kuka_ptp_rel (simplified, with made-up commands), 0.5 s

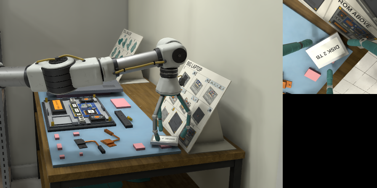R joints 112 43 -83 39 -96 101 -98, 755 -441 52, 0 0 -100, 5 -100 0, 91, tips 0 -52 200, 45 26 200, -45 26 200. Torso joints 162. Base. Camera 255 -1649 553, 31 91 -27, 95 -32 1

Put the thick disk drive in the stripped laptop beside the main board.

PTP_REL {A1 -1.10, A2 0.23, A3 0.04, A4 0.38, A5 0.11, A6 -0.98, A7 -0.06}
GRIP(76.2)
SET_thumb({thumb_x 0.0, thumb_y 8.0, thumb_z 0.3})
SET_index({index_x -6.2, index_y -4.1, index_z 0.0})
SET_middle({middle_x 7.6, middle_y -5.0, middle_z -0.1})
